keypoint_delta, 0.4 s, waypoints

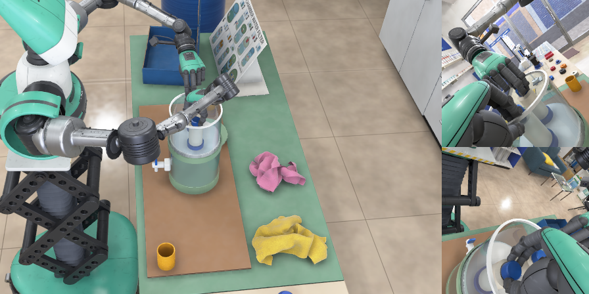R -13 1213 1264, 1 100 0, -71 1 70, 21, tips 14 29 124, 24 65 125, 6 66 125, -9 40 61, -20 39 55. L -38 1209 1385, 12 88 -46, -24 47 85, 0, tips 15 -41 124, 24 -52 126, 6 -53 125, -10 -43 56, -22 -42 51. Base. Camera 1536, 4 72 69, 100 -5 0

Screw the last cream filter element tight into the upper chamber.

R501497500469501504532500499t504526491i498487496m500487495r500501497l500501497 L500501501499499499499498499t505465481i494521489m499521486r500500500l501501501 B500500500
